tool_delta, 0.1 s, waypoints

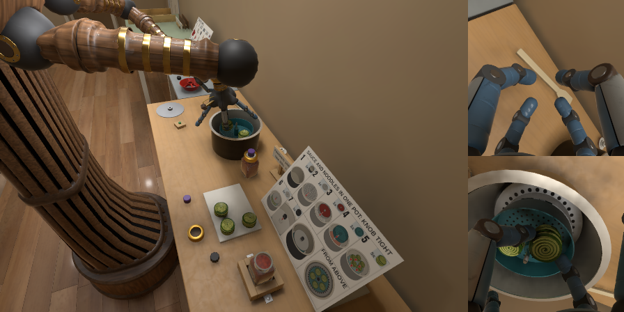R -13 664 934, 15 99 0, -5 0 100, 48, tips 0 -34 179, 139 0 164, 0 33 179, -138 0 165. L -58 635 1272, 68 64 35, 51 -76 40, 46, tips 0 32 179, 33 0 179, 0 -33 178, -33 0 179. Base. Camera 804, 2 69 73, 100 -3 0

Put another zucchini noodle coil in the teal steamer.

R505500536500500500497t500502499i501500499m500498499r497500497 L499500499501500500499t500499500i501500500r500500500 B500500500
